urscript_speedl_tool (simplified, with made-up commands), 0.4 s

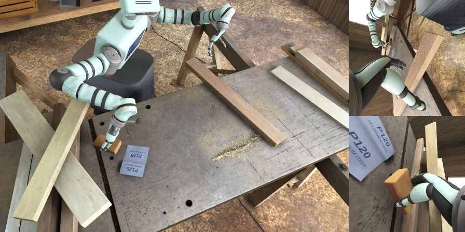R -295 937 535, -46 87 19, -33 3 -94, 57, tips 12 18 108, 17 88 103, 3 87 105. L 244 878 1078, 28 88 -38, 80 0 59, 81, tips 12 16 101, 18 -94 101, 3 -94 103. Camera 1002, 0 81 58, 100 0 0

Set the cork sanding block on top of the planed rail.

right: speedl(in_tool([-0.026, -0.002, -0.046, 0.00, 0.00, 0.00]), a=5)
right: rq_move(123)
right: set_thumb([0.000, 0.000, 0.000])
right: set_index([0.000, 0.000, 0.000])
right: set_middle([0.000, 0.000, 0.000])
left: speedl(in_tool([0.000, 0.000, 0.000, 0.00, 0.00, 0.00]), a=5)
left: rq_move(0)
left: set_thumb([0.000, 0.000, 0.000])
left: set_index([0.000, 0.000, 0.000])
left: set_middle([0.000, 0.000, 0.000])
